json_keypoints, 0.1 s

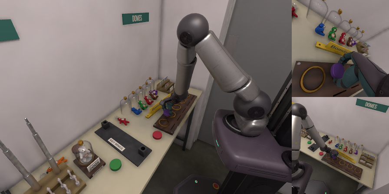R 376 -248 907, -9 -7 -99, 62 -78 0, 51, tips 15 14 124, 24 80 125, 6 80 125, -10 42 58, -22 41 52. Base. Camera 346 510 1499, 19 -82 -54, -97 -23 0
{"arm": {"points": [387.2, -239.5, 1026.6, 354.1, -220.7, 907.5, 397.9, -276.0, 907.5], "thumb": [15.2, 14.1, 124.1], "index": [23.7, 79.8, 125.2], "middle": [6.2, 79.6, 125.3], "ring": [-9.6, 41.6, 57.5], "little": [-21.6, 41.1, 52.5]}, "base": [0.0, 0.0, 0.000]}

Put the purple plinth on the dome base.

{"arm": {"points": [369.0, -261.9, 1019.1, 340.5, -249.8, 899.9, 376.4, -292.2, 900.0], "thumb": [15.3, 21.4, 123.4], "index": [23.0, 76.3, 124.9], "middle": [6.2, 75.0, 124.5], "ring": [-9.7, 41.1, 58.0], "little": [-21.3, 41.2, 52.5]}}
